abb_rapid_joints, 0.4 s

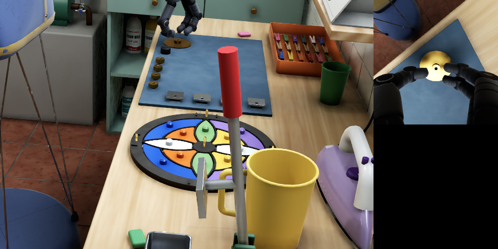R joints 110 -5 -107 109 -65 13 146, 536 244 878, -1 0 -100, 53 85 0, 30, tips 0 -27 159, 15 25 160, -15 26 160. Torso joints 613. Base. Camera 869 -1579 1522, -14 88 -46, 98 19 7
MoveAbsJ [110.1,-4.9,-107.5,108.7,-65.5,13.1,145.5], vmax, fine, tool0;
g_MoveTo 30.1;
Set_thumb [0.0,-27.1,158.8];
Set_index [15.2,25.3,160.3];
Set_middle [-15.2,25.7,160.1];
Set_torso [612.7];
Set_base [0.0,0.0,0.0];

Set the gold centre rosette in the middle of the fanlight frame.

MoveAbsJ [109.0,-5.2,-108.2,108.3,-65.2,12.1,145.2], vmax, fine, tool0;
g_MoveTo 30.0;
Set_index [15.2,25.5,160.6];
Set_middle [-15.2,26.1,160.0];
